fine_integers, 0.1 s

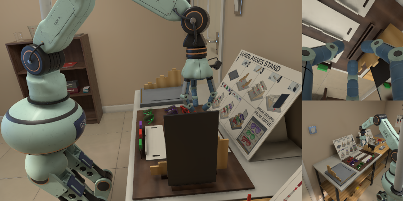R 528 -256 176, -1 -10 -99, 0 -99 10, 30, tips 0 -23 147, 20 11 147, -20 12 147. Base. Camera 386 -872 473, 0 92 -40, 100 -3 -9
52836,-25642,17601,30379,49,-113,2963,0,-2285,14686,1965,1139,14684,-1972,1160,14660,0,0,0

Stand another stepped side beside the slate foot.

53042,-31663,17003,30211,40,37,3040,0,-2351,14697,1933,1158,14700,-1976,1159,14586,-16,-4,0
